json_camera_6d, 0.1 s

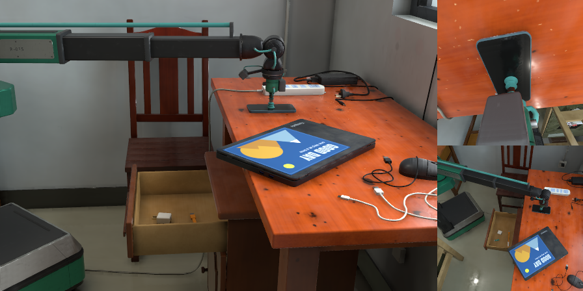R 168 -123 1714, -1 93 36, 16 36 -92, 0. Camera 819, 2 -93 -36
{"arm": {"position": [0.168, -0.123, 1.714], "rotation": [0.987, -0.046, 0.154, 0.160, 0.359, -0.920], "gripper": 0.000}}

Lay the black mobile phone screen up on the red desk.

{"arm": {"position": [0.168, -0.119, 1.715], "rotation": [0.987, -0.046, 0.154, 0.160, 0.358, -0.920], "gripper": 0.000}}
